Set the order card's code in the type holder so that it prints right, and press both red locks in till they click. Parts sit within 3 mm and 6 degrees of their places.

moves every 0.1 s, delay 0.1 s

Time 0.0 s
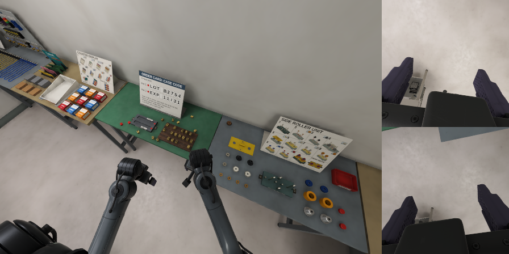C559 R507683292500600500591500459094e536649210 L441691286500600500591500459094e421647199 E524559

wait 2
Re506499504
Re510498506
Re510498507
Re508498507
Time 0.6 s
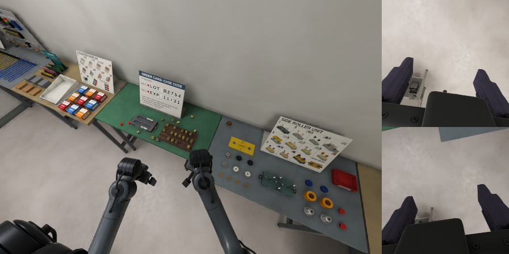C559 R507683292500600500591500459094e539648212 L441691286500600500591500459094e421647199 E524559

hold
hold
hold
B500501498
B501504489
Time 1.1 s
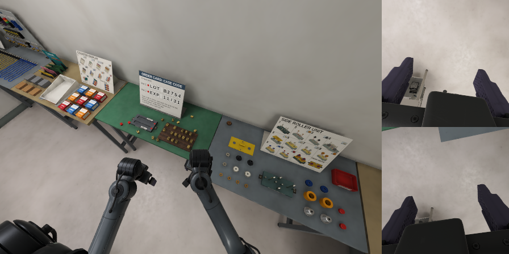C559 R507682292500600500591500459094e540648213 L441691286500600500591500459094e421647199 E524559

B502509476
B504515462
B505519451
B506523442
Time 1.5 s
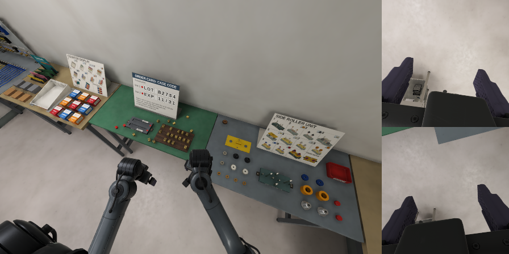C559 R508683293500600500590500455094e538648211 L442691289500600500590500455094e419647204 E524559

B507526434
B508528429
B508528426
B508528426
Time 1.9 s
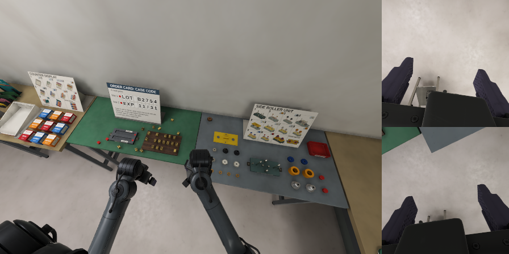C559 R510683291500600500588500452094e537649208 L444692289500600500588500452094e417647206 E524559

B508528428
B507526433
B506523440
B505519450
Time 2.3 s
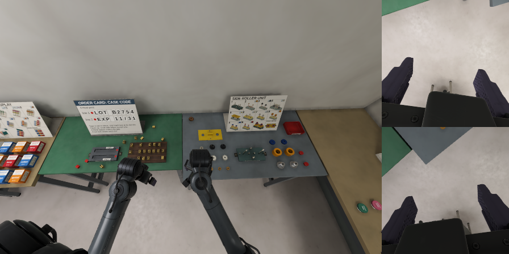C560 R512684292500600500589500455094e542650210 L446693289500600500589500455094e422648204 E524559

B504515461
B503510473
B501505486
hold
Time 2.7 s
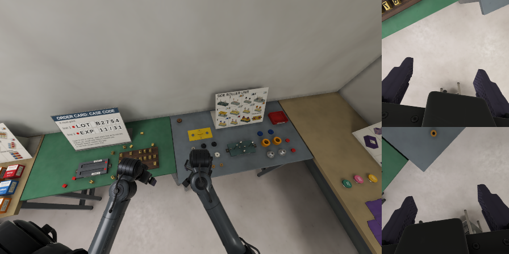C559 R509682294500600500591500458094e542648214 L443691288500600500591500458094e423646201 E524559

hold
hold
hold
R506501496 L492501501500498500500
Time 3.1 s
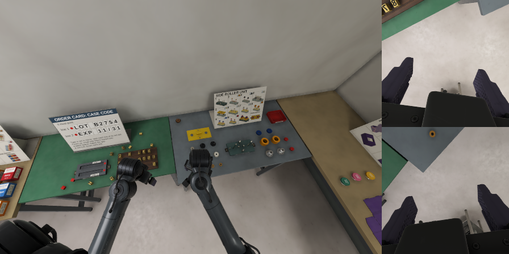C559 R508682294500600500591500460094e543648214 L442691287500600500591500459094e424646199 E524559

R514503490 L482502502500494500500
R525505480 L467504504500489500500
R536507473 L453505507500485500500
R543509468 L445506507500483500500
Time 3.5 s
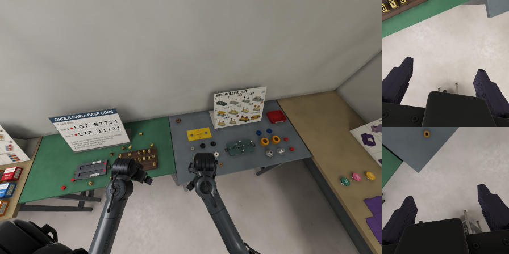C559 R516683288500600500591500460094e549651205 L431692289500600500596500471094e430647199 E524559

R545509467 L441506507500482500500e509506516
R543508468 L439506507500481501500
R539507471 L438506509500481501500
R529506478 L438506509500481501500
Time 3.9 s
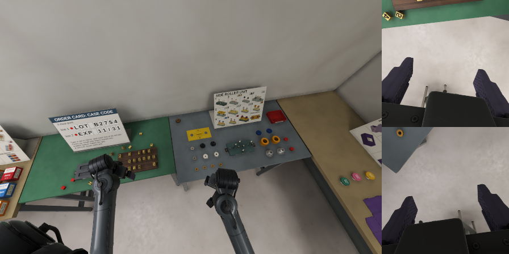C559 R536687274500600500591501460094e557653188 L406695291501600500600499498094e435650209 E524559

R518504487e499501482 L438506509500480501500
R508502494e496501491 L437506509500480502500
L439506509500481501500
L442505508501482501500
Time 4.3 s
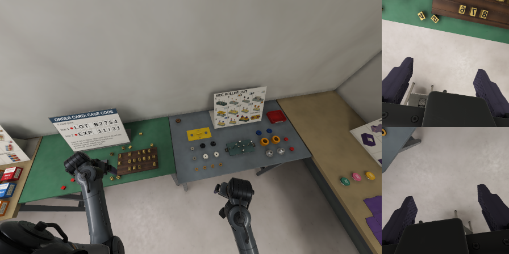C559 R543688268500600500591500459094e556653182 L379698295501600499596499527094e429653224 E524559

L447504508501483501500
L460504505500488501500
L474502504500493501500
L488501502500496501500
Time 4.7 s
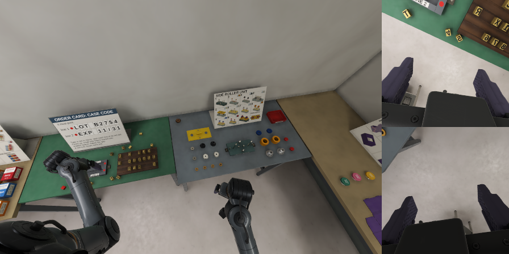C559 R542689269500600500591500459094e556653182 L360700297501600500588499547094e422653235 E524559

hold
hold
hold
R500502500 L500502500
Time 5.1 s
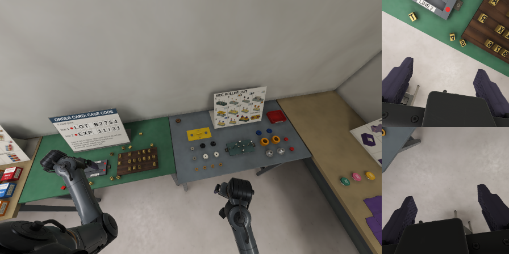C559 R543689269500600500591500459094e556653182 L358700297500600500587500549094e421653235 E524559

R500509500e500509500 L500508500e501509500
R500517500e500518500 L500517500e501518500
R500523500e499522500 L501523499e501522500
R500524500e498521499 L500525500e501521501
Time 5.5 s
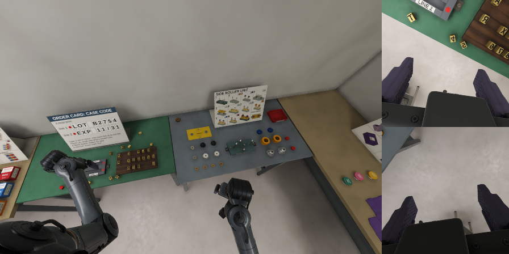C559 R545692266500600500591500459094e558656179 L360703295500600500587500548094e424656233 E524559

R500524500e499521499 L500524500e501521501
R500520500e501521500 L500519500e499521500
R500512500e503518502 L500512500e498518499
hold
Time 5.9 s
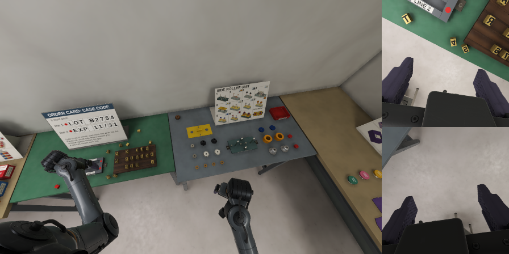C559 R540691265500600500591500458094e552655179 L356702296500600500588500548094e419655233 E524559

hold
hold
hold
hold
R500500500 E507500
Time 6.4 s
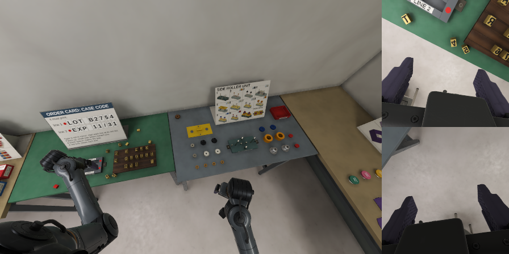C559 R541689267500600500591500459094e555654181 L357701297500600500587500548094e420654235 E524559

E527499
E552498
E567497
E562497
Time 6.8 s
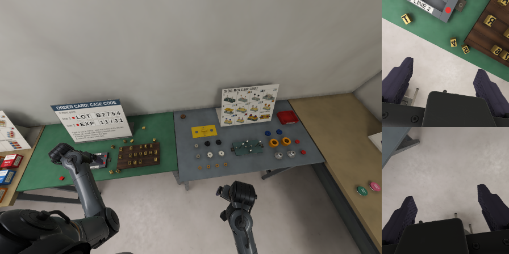C559 R543689265500600500589500454094e552654178 L361701305500600500590500543094e420654239 E532559

hold
hold
hold
hold
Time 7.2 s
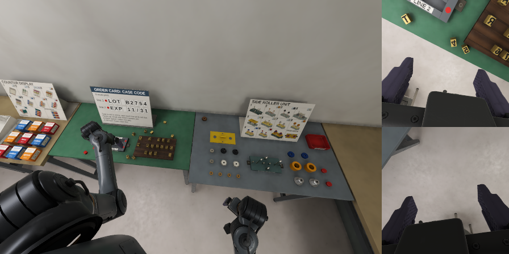C558 R546687251500600500574500433094e532651165 L379699336500600500598500519094e421652257 E542559

hold
hold
hold
L509500502500503500500
L521501505500508500500
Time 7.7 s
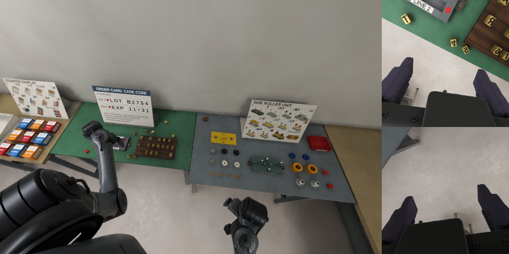C558 R546687251500600500574500432094e532652165 L382699338500600500599500516094e421652258 E542559

L539503508500514500500
L553504511500519500500
L562504513500522500500
L564503514500523500500
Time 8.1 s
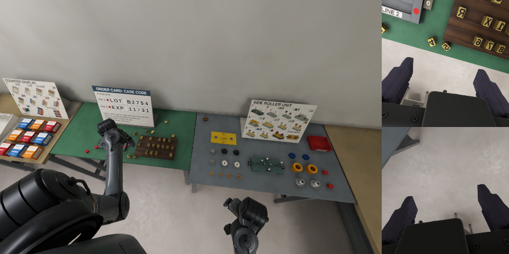C558 R546687251500600500574500432094e532652165 L403700342500600500599500490094e424652255 E542559

L562504513499522499500
L558504513500520499500
L544502510500515499500
L528501506500510500500
